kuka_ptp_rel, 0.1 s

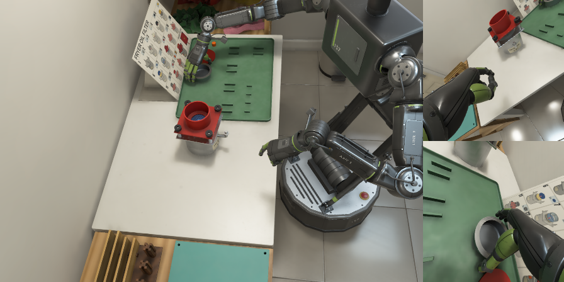R joints 18 52 -8 63 81 -61 -55, 478 -496 784, 0 -1 -100, 86 50 -1, 96, tips 15 -21 118, 21 115 119, 4 115 121, -13 116 117, -28 112 97. L joints 36 50 -37 123 55 -76 17, 439 172 944, -1 0 -100, -82 57 1, 0, tips 33 -78 95, 29 -109 122, 5 -40 64, -10 -38 58, -22 -37 55. Torso joints 447. Base. Camera 823 773 2087, -15 -55 -82, -92 38 -9

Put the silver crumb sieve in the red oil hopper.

R: PTP_REL {A1 0.23, A2 -0.12, A3 -0.09, A4 -0.35, A5 0.10, A6 -0.18, A7 -0.42}
